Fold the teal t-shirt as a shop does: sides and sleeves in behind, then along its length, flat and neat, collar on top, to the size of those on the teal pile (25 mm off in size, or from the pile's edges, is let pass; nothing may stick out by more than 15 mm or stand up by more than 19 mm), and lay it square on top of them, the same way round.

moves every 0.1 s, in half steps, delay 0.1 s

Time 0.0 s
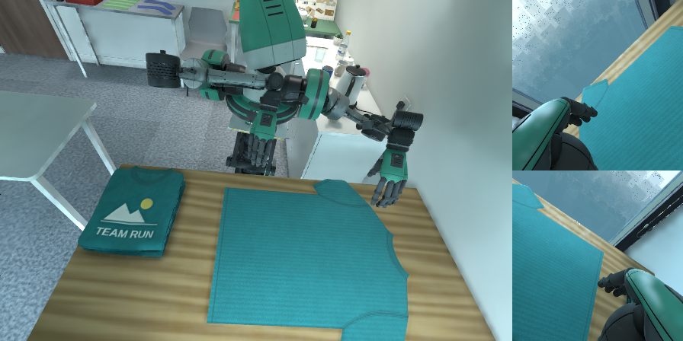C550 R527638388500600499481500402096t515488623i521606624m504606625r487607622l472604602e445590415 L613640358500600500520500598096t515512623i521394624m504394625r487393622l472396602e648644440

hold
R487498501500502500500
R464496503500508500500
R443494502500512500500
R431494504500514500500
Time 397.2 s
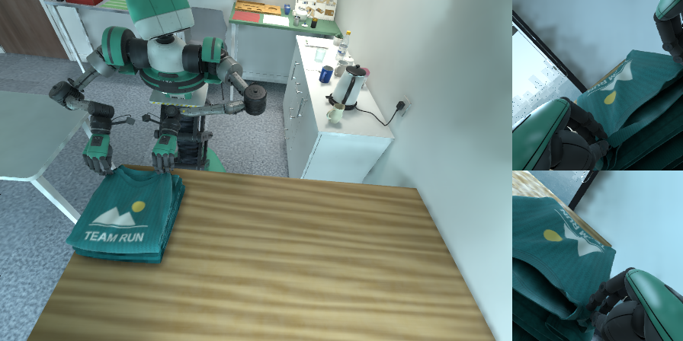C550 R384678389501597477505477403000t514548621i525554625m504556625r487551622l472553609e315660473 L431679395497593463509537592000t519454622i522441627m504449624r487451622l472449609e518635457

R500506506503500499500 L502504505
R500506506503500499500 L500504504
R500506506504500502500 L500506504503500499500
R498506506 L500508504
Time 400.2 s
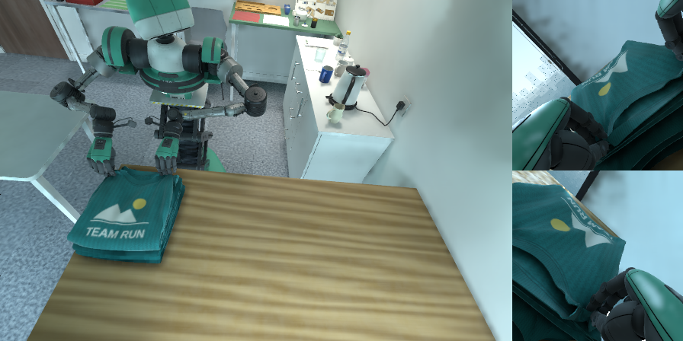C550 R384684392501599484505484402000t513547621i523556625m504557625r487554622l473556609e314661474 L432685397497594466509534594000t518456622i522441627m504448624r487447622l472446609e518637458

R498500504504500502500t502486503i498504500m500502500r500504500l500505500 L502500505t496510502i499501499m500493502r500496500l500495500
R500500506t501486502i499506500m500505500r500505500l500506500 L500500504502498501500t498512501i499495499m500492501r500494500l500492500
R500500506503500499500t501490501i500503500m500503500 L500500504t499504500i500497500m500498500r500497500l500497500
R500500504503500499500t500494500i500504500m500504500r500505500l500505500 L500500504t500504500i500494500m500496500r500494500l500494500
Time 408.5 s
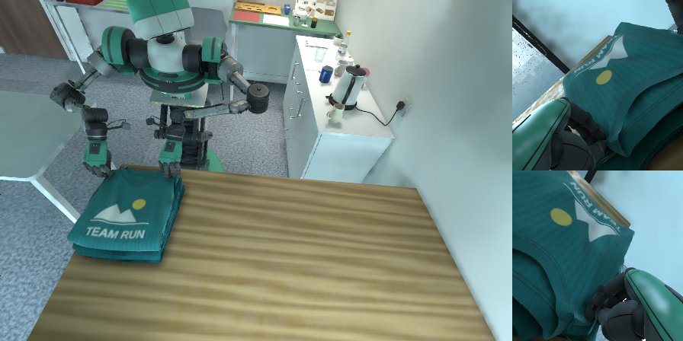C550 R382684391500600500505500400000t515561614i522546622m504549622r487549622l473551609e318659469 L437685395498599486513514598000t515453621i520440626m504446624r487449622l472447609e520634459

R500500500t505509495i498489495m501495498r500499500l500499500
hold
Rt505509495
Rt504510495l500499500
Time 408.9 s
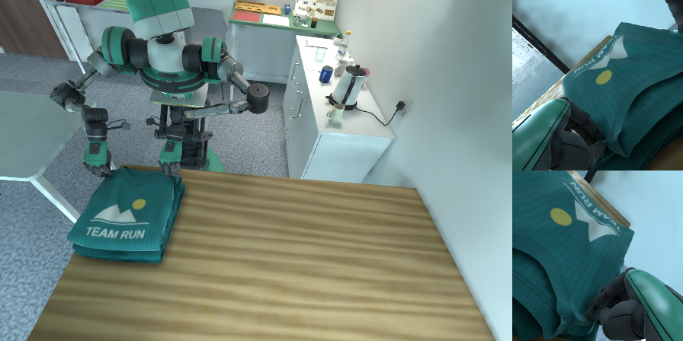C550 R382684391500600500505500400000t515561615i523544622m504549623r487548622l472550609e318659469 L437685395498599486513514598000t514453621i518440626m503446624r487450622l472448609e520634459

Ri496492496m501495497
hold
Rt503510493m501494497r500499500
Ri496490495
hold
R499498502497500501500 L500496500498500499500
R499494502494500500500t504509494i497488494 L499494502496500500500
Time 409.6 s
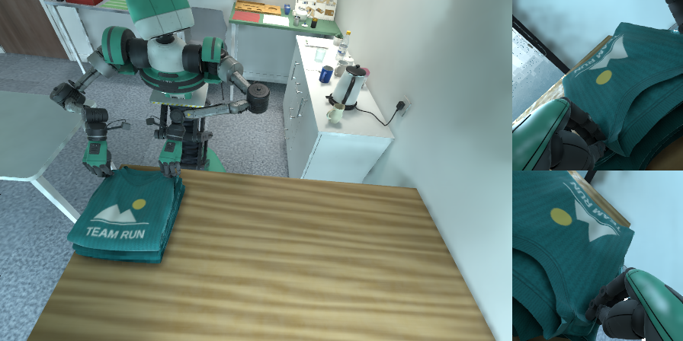C550 R382684391500600500505500400000t515562615i522546623m504549623r487547622l472549609e318659469 L437685395498599486513514598000t514453621i518440626m503446624r487450622l472448609e520634459

R501492503492500499500 L501492503493500501500
R501492503491500501500 L503492503493500501500
R501492503489500500500i497489494 L503490503491500501500
R501492503489500500500 L501490503491500501500
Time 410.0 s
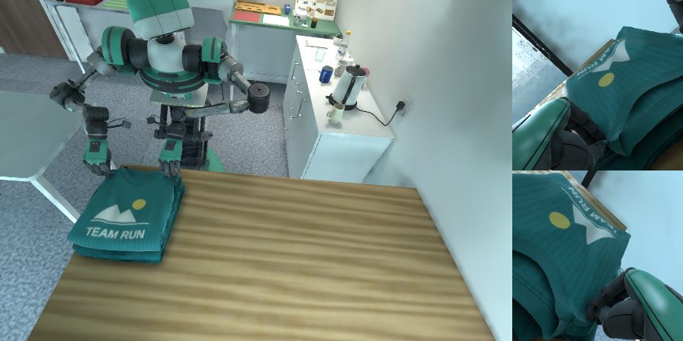C550 R382683391500600494505494400000t515562615i522546623m504549623r487547622l472549609e317659471 L437683396497598481513519597000t514453621i518440626m503446624r487450622l472448609e522634460

R499494502492500499500 L501494503493500501500
Le502494501
Re496494500
hold
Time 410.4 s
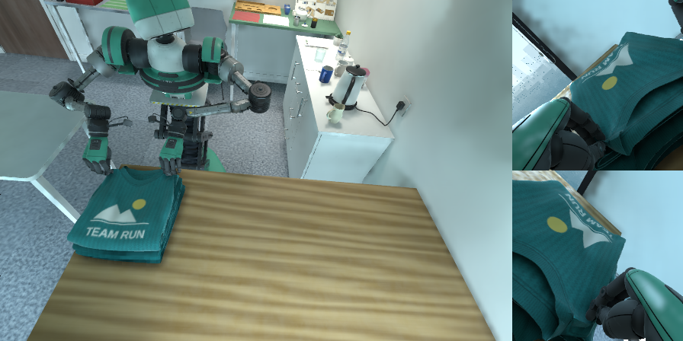C550 R382682391501599490505490401000t515562615i522546622m504549623r487547622l472549609e315659472 L437682396497597477512523597000t514453621i518440626m503446624r487450622l472448609e522633460

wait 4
R500498500
hold
Rt504507496i498490495m500495498
R500498500502500501500t502496502i499496498m500499499r500504500l500503500
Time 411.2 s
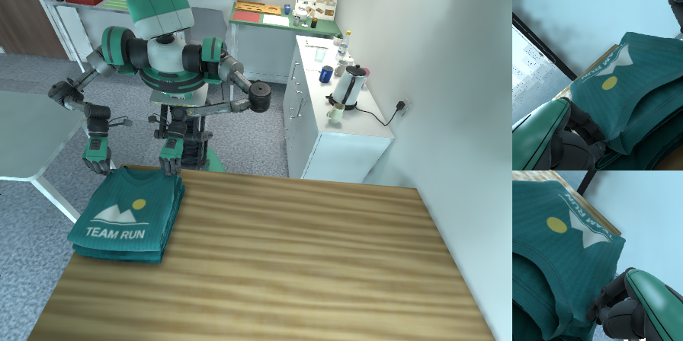C550 R382682391501599490505490401000t514562615i521546622m504549623r487547622l472549609e315659472 L437682396497597477512523597000t514453621i518440626m503446624r487450622l472448609e522633460

R502496501506500500500t501480508i500507502m500506501r500509500l499510501
R501494503508500501500t502474510i500512503m501509502r500511501l500511500
R501494503508500501500t501474510i500511503m500509502r500508500
R499494502509500499500t501472510i500513503m500510503r500506500l501506499
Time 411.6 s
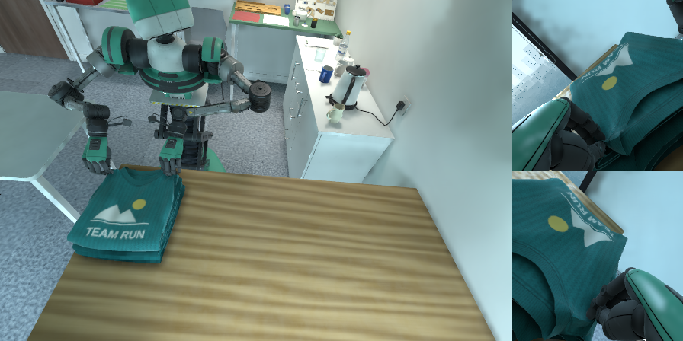C550 R383681391500600495505495400000t514561615i521548623m504551623r487557622l472560610e316658470 L437682396497597477512523597000t514453621i518440626m503446624r487450622l472448609e522633460

R500494500509500499500t501473510i500511503
R500494500511500500500t501470510i500515503m500512503r500505500l500505500
R502494501510500502500t501473510i501512503m500510503r500502500l500501500
R501494503510500502500t501468510i501517504m500513503r500505500l500505500
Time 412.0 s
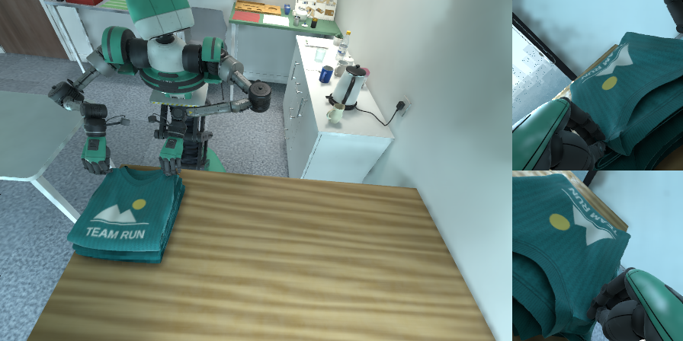C550 R383680392500600502505502400000t514560614i521548621m504552622r487562622l473564609e318657468 L437682396497597477512523597000t514453621i518440626m503446624r487450622l472448609e522633460

R501494503508500501500t501472510i501513504m500510503r500500499l500499500
R500494500509500499500t501466510i501519504m500513503r500505500l500505500
R500494500509500499500t501471510i501514504m500510503r500499500l500499500
R502496501508500501500t501466510i500520504m500514503r500505500l500505500
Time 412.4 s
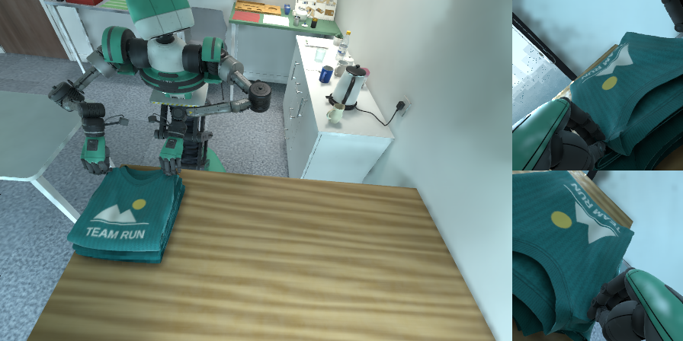C550 R383679392500600508505508400000t514559614i521548620m504554622r487565622l472567609e320656466 L437682396497597477512523597000t514453621i518440626m503446624r487450622l472448609e522633460

R499498502506500500500t501471510i500516505m500510503r500499500l500499500
R501500503504500500500t501466511i501521506m500514504r500505500l500505500
R501502503504500500500t501470511i501518506m500509503r500499500l500499500
R501506503506500500500t501465511i502523506m500515503r500505500l500506500
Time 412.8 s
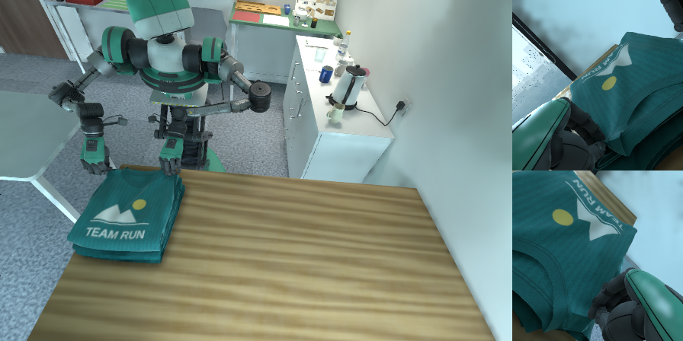C550 R383679392500599512505512401000t514557614i521548620m503559623r487568622l472570609e321656465 L437682396497597477512523597000t514453621i518440626m503446624r487450622l472448609e522633460

R500506504506500500500t501470510i502519507m500508503r500499500l500499500
R500506504506500500500t500464510i503524507m500513503r500505500l500505500
R500506504506500500500t501488502i500505502m501500501r500498500l500498500
R500506504506500500500t500492500i499505500m501504500r500504500l500504500 L502498501497500501500
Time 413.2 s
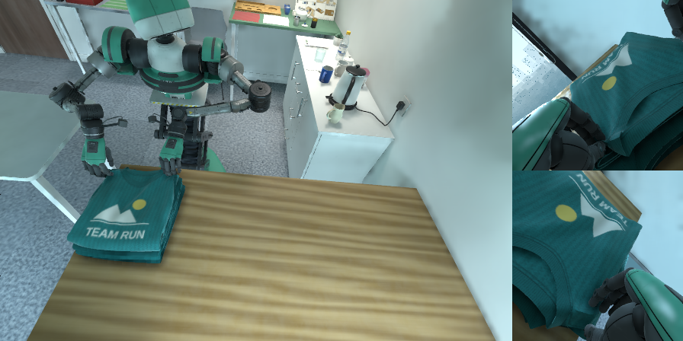C550 R383681393499599517505517402030t514525624i523570627m503570626r487570622l472572609e322656464 L437682396497597477512523597000t514453621i518440626m503446624r487450622l472448609e522633460

R500506504506500500500t500498500i498501499m501501500r500501500l500501500 L502498501496500500500
R499506502506500500500t500493500i499507499m500507500r500507500l500507500 L503498503494500500500
R499504502t501494501i499506499m500506500r500506500l500506500 L503500503494498500500
R500502504 L503500503493498501500
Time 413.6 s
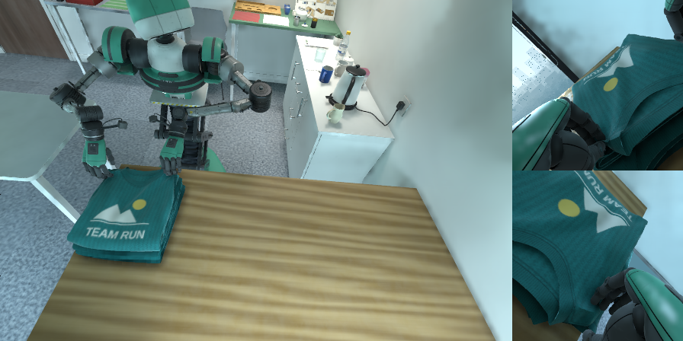C550 R383682394499598521505521402040t514519624i522574626m504574626r487575622l472577609e322656464 L438682396497596474512527596000t514453621i518440626m503446624r487450622l472448609e523634461

R500500506 L503500503493498501500
R500500506 L505498504491500501500
R500500506 L506498502491500501500
R499500508 L506498502491498501500
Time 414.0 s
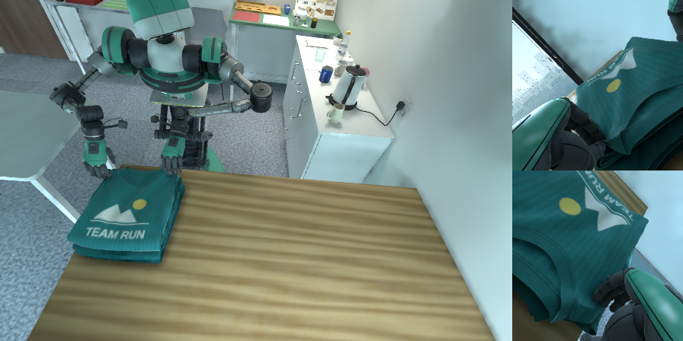C550 R383682395499598520505520402045t515517624i521577626m504576625r487577622l472579609e322657464 L439682396496595468511532594000t514453621i518440626m503446624r487450622l472448609e524635463

R499500508 L505498504491498501500
R498500510 L505500504491500501500
R500500511 L503500503491500501500
R500500511 L504498502491498501500
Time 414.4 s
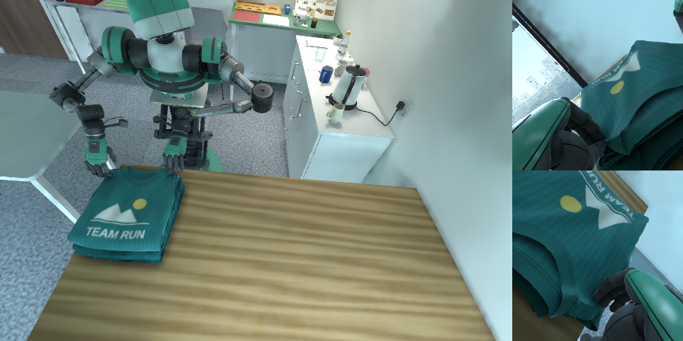C550 R383682397499598520505520402045t515517624i521577626m504577625r487577622l472579609e321657465 L439682396496593462510538592000t514453621i518440626m503446624r487450622l472448609e525636464

R499500508 L506498502491498501500
R499500508 L505500504493498501500
R499500508 L505500504493500501500
R499500508 L503500503493500501500
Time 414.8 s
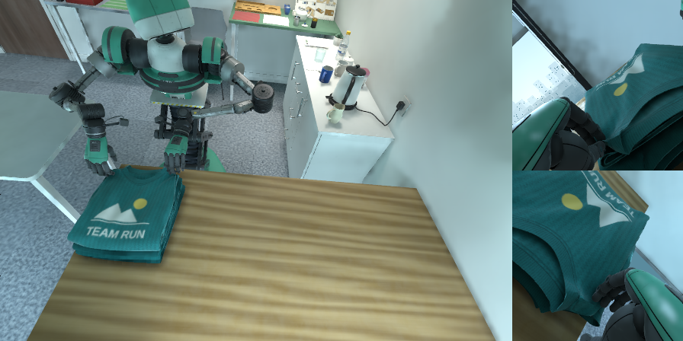C550 R383682399499598520505520402045t515517624i521577626m504577625r487577622l472579609e320657466 L440681397496590457509543590000t514453621i518440626m503446624r487450622l472448609e526637465

R499500508i500499500 L504498502493500501500
R500500506 L502498501496498500500
L502500501496498500500
R499498502
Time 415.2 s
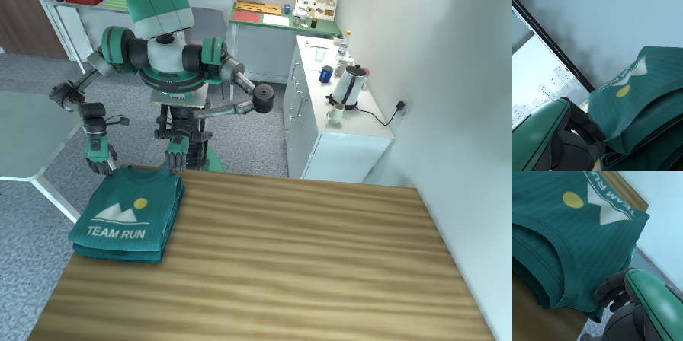C550 R382683400499598520505520402045t515517624i521576626m504577625r487577622l472579609e319657467 L441681396496588453508547588000t514453621i518440626m503446624r487450622l472448609e527638466

hold
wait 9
L501498503
L502500505503500499500t504480490i502521492m501506498r500499500l500499500
L501500507t502495498i502511496m501501500r500495500l500495500
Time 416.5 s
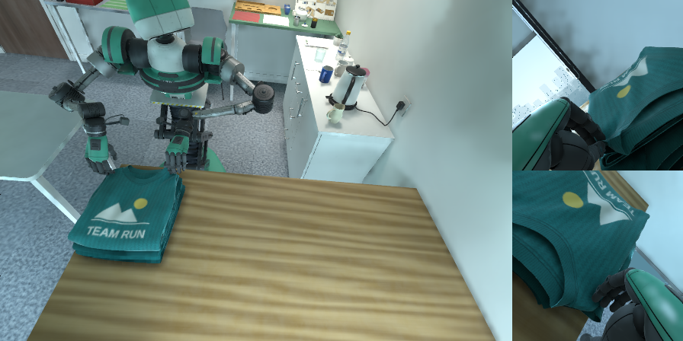C550 R382682400499598520505520402045t515517624i521576626m504577625r487577622l472579609e319657467 L441681397496588453508547588000t514453621i518440626m503446624r487450622l472448609e527638466

L501500507t500508503i501503499m501497501r500492500l501494500
L502500505t498514503i498498499m500493501r500491500l502493500
L502502505502500501500i499501499m500495501r500495500l500495500
L502502505t499513501i500495499m500493500r500494500l500493500
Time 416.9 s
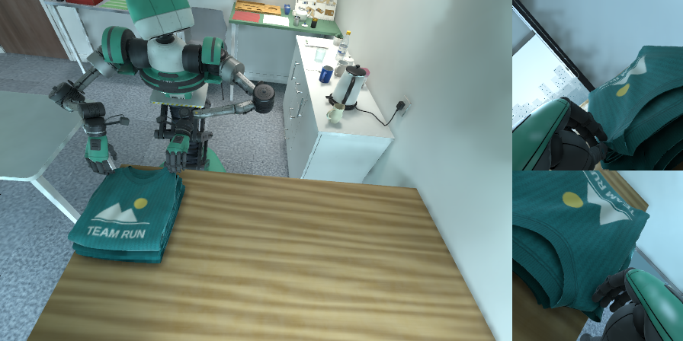C550 R382682400499598520505520402045t515517624i521576626m504577625r487577622l472579609e319657467 L441681398496589454508546588006t515462624i521441625m504442625r487442621l473441609e527638466

L501500507t500504500i500498500m500498500r500498500l499496500
Lt500504500i500494500m500495500r500494500l500493500
L500500506503500499500i500497500m500497500r500497500l500496500
R500496500 L500502504t500504500i500495500m500495500r500494500l500495500
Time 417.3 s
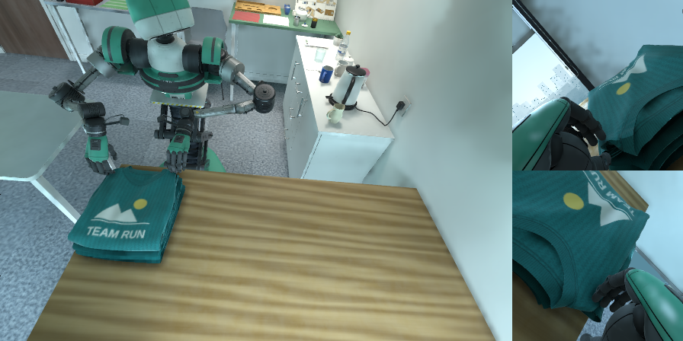C550 R382682400499598520505520402045t515517624i521576626m504577625r487577622l472579609e319657467 L442682399496589455508545589018t515470624i521437625m504437625r487437621l472434609e528638467

R500492500t500501500 L500500504t500502500i500498500m500498500r500498500l500498500
R502488501 L502500505t500505500i500495500m500496500r500495500l500496500
R502488501 L501500507502500501500t500502500i500498500m500498500r500498500e502492501
R500486500 L501496507504500500500t500503500i500497500m500497500r500497500l500497500
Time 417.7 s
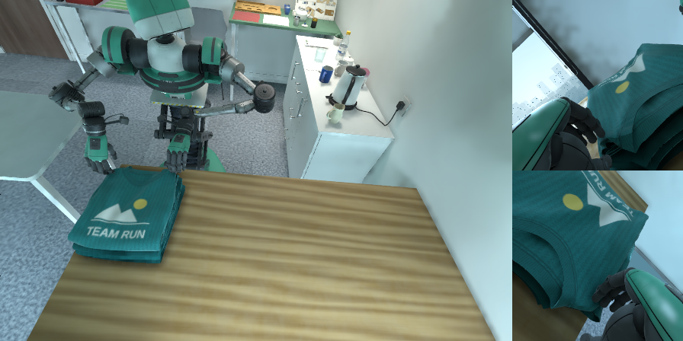C550 R382681400499598521505521402044t515517624i521576626m504577625r487577622l472579609e320657466 L442682400496590456508544589026t515474624i521433625m504433625r487432621l472430609e528638467

R500484500498500499500m500499500r500499500l500499500 L500492504507500499500i500498500m500498500r500498500l500498500
R500484500 L500488504509500499500
R500482500 L502486505511500500500t501502500m500499500l500499500
R501482498499500502500 L502484505513500499500m500499500l500499500
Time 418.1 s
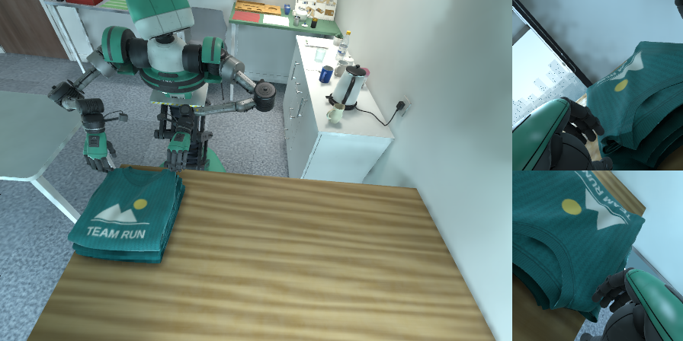C550 R382678400499598520505520402044t515517624i521576626m504576625r487576622l472578609e320656466 L442681401496592461508540591030t514476624i521430625m504430625r487429622l472428609e528635467

R501480498497500501500t500501500i500499500 L503484503514500497500i500499500m500499500r500499500l500499500
R501480498m500499500 L501482503514500497500t500501500
R501478498r500499500l500499500 L501480503513500499500m500499500l500499500
R503478497t500501500i500499500 L500478500515500500500
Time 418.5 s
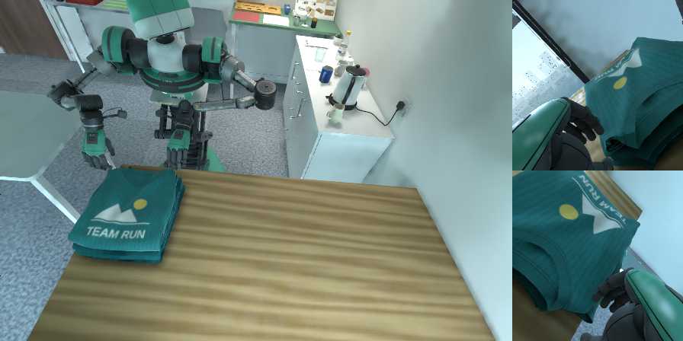C550 R383674399499598518505518402043t515518624i521575626m504575625r487576622l472578609e320654464 L442678403498595470509530595033t515477624i521429625m504429625r487429622l472427609e528632466

R503476497498500499500 L501478498516500498500
R502476496t500501500i500499500 L501476498516500498500
R502476494r500499500l501499500 L501474498516500498500
R502476494497500501500t500501500i500499500m500499500 L502474496516498498500
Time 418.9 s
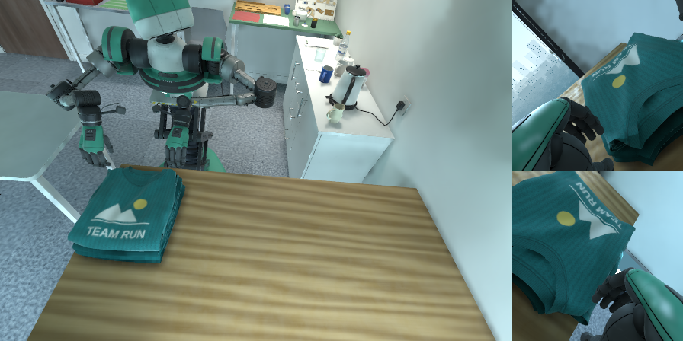C550 R383669398499598518505518402041t515519624i521575626m504575625r487575622l472577609e321653463 L443673403498598481509519598033t515477624i521429625m504429625r487428622l472426609e527629465

R502476494 L500474494516500498500
R502476494t500505499i500497499m500498499l500499500 L499474491515500500500
R503476493498500499500t500501500i500499500m500499500r500499500e502484490 L500472489513500499500e487478488
R503476493t500504500i500497500m500499500 L499472487513500499500
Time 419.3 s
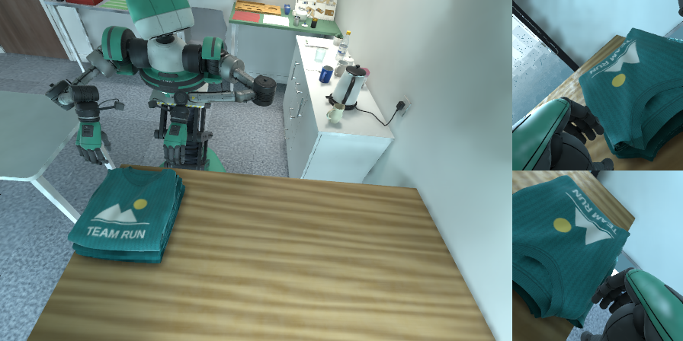C550 R384665397499599516505516401037t515521624i521573625m504573625r487574622l473576609e322650461 L443668402499600492509508599033t515477624i521429625m504429625r487428622l472426609e525626462

R503476493t500499500i500501500m500501500l500499500 L500472485514500497500
R505478493498500499500i499500500m500499500 L498472484513500499500
R503478493t500499500i500501500r500499500l500499500 L500474485513498499500
R503480493 L499474482512498498500
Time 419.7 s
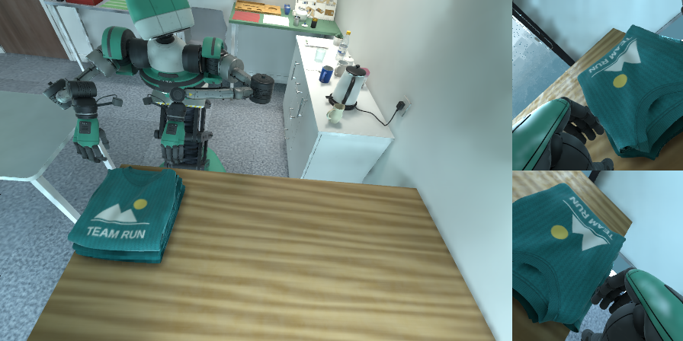C550 R384660396499599515505515401037t515521624i521573625m504573625r487574622l473575609e324648459 L442662399500600502509498600033t515477624i521429625m504429625r487428622l472426609e522623460

R503480493m500501500l500499500 L499476482512500498500
R503480493498500499500t500505500i500497500m500499500 L499476482509500499500
R502482494t500501500i500499500r500499500 L500478485509500499500
R502484496t500505499i500497499 L500480485509500499500
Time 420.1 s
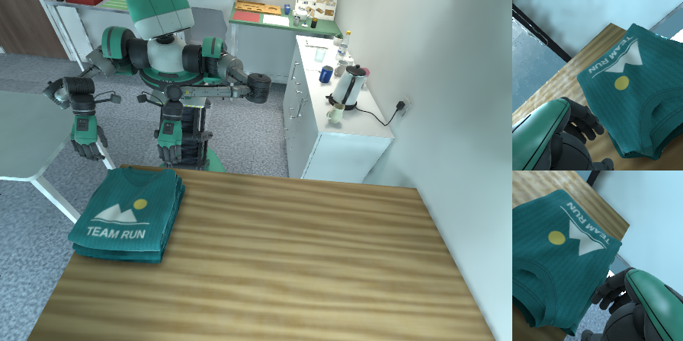C550 R385656394500599514505514401034t515523624i521571625m504572625r487573622l472574609e325646457 L442658396501600510509490599033t515477624i521429625m504429625r487428622l472426609e518621457

R502486496t500498500i500501500 L498484488507500499500
Ri500501500 L499490493
hold
L500498500
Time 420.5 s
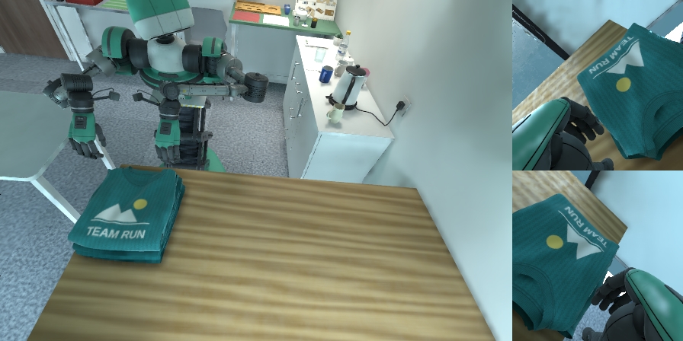C550 R385654393500599514505514401034t515523624i521571625m504571625r487572622l472574609e326645457 L442655394501599514509486599033t515477624i521429625m504429625r487428622l472426609e516620455

hold
hold
R501506503
R501512503
R502518505
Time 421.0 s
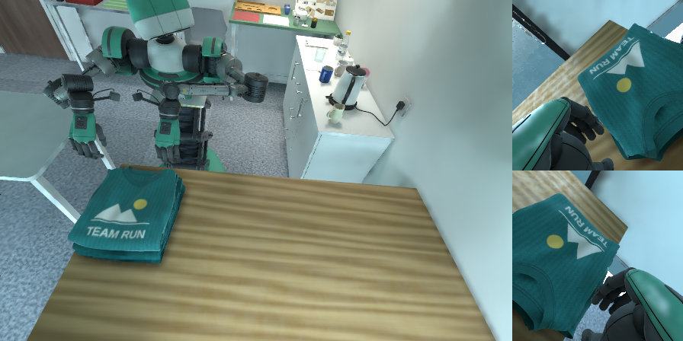C550 R385655394500599514505514401034t515522624i521572625m504571625r487572622l472574609e325646457 L442655394501599514509486599033t515477624i521429625m504429625r487428622l472426609e516619455

R502520505
R501524507502500501500
R501526507t500499500m500501500r500501500l500501500
R502526505502500501500
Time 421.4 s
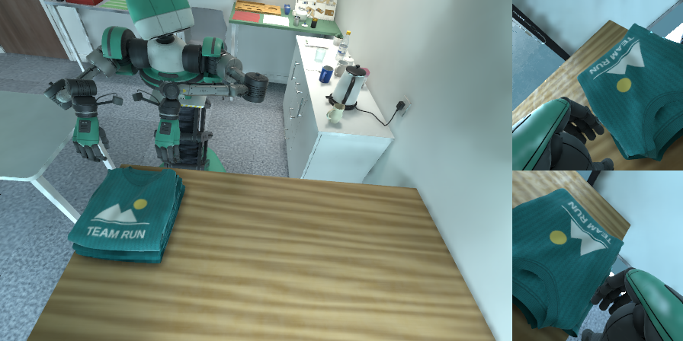C550 R386660395499599515505515401035t515522624i521572625m504571625r487572622l472574609e325648458 L442655394501599514509486599033t515477624i521429625m504429625r487428622l472426609e516620455

R502526505
R501528507502500501500
R501530507i500501500
R502530505503500499500
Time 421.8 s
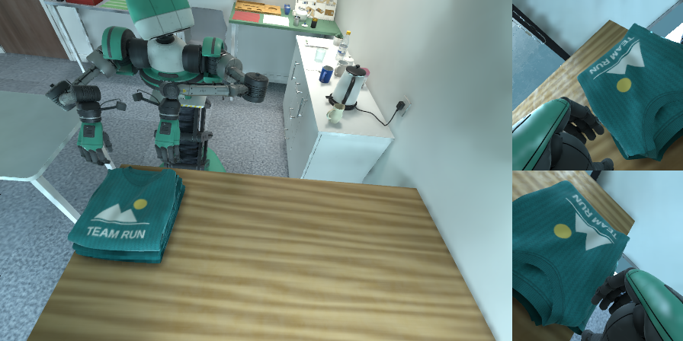C550 R386666396499599516505516401036t515522624i521572625m504572625r487573622l472575609e324651460 L442655394501599514509486599033t515477624i521429625m504429625r487428622l472426609e516620455

R502530505t500499500i500501500m500501500r500501500
R500528504503500499500
R500528504502500501500i500501500l500501500
R501528503502500501500
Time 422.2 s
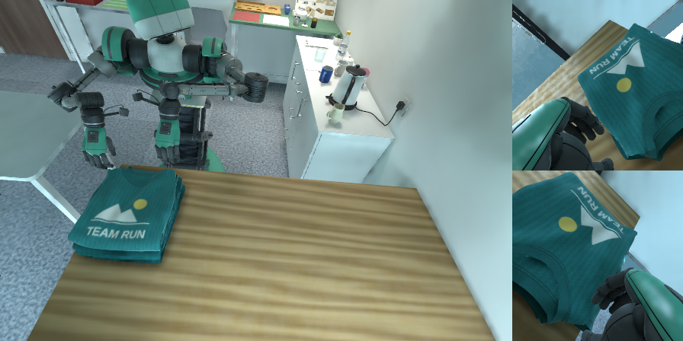C550 R386672397499598518505518402037t515521624i521573625m504573625r487574622l472575609e323654461 L442655394501599514509486599033t515477624i521429625m504429625r487428622l472426609e516620455

R501526503502500501500t500499500
R499526502
R499524502502500501500m500501500r500501500l500501500
R500522500
